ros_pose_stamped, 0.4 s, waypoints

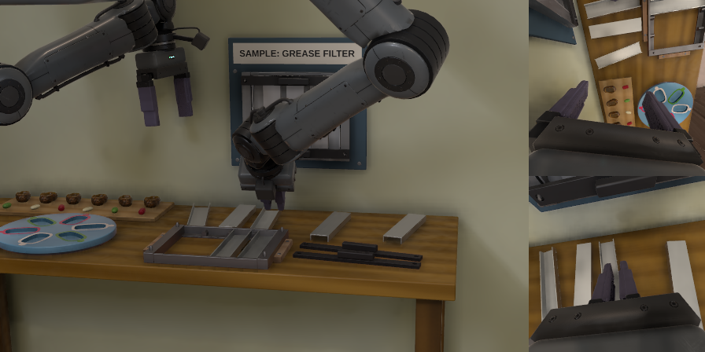R 445 -227 45, 70 3 -71, 5 -100 0, 14. L 463 -22 200, -1 -11 -99, -95 31 -3, 94. Camera -1105 -565 460, 95 22 -23, 22 -98 -2
right_pose: {position: {x: 0.4445, y: -0.2272, z: 0.0448}, orientation: {x: -0.925, y: -0.021, z: -0.380, w: 0.009}}
right_gripper: {position: 0.0136}
left_pose: {position: {x: 0.4629, y: -0.0218, z: 0.1997}, orientation: {x: 0.584, y: -0.810, z: 0.042, w: 0.034}}
left_gripper: {position: 0.0940}

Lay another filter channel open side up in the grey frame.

right_pose: {position: {x: 0.4531, y: -0.2256, z: 0.0224}, orientation: {x: -0.926, y: -0.023, z: -0.377, w: 0.010}}
right_gripper: {position: 0.0096}
left_pose: {position: {x: 0.4630, y: -0.0217, z: 0.1997}, orientation: {x: 0.584, y: -0.810, z: 0.042, w: 0.034}}
